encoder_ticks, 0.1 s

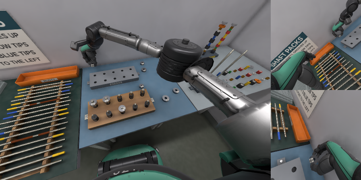R joints 95 -4 -85 47 78 -53 4, 650 145 67, 0 0 -100, 69 73 0, 24, tips 15 26 125, 24 66 126, 6 65 125, -10 41 58, -21 40 53. L joints 18 66 36 127 75 -104 22, 408 386 247, 0 0 -100, -100 0 0, 96, tips 15 12 123, 21 -106 124, 4 -106 125, -13 -107 122, -28 -104 102. Torso joints 186. Camera 165 -15 421, 57 -14 -81, -18 -98 4
3127,2008,1086,2579,2941,1449,2097,24,15,26,125,24,66,126,6,65,125,-10,41,58,-21,40,53,2249,2802,2453,3495,2902,864,2302,96,15,12,123,21,-106,124,4,-106,125,-13,-107,122,-28,-104,102,186

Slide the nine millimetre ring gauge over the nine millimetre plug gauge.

3172,2065,1100,2672,2971,1401,2102,10,16,38,122,23,58,124,6,60,123,-10,41,57,-21,41,51,2248,2801,2451,3496,2901,865,2302,96,15,12,123,21,-106,124,4,-106,125,-13,-107,122,-28,-104,102,186
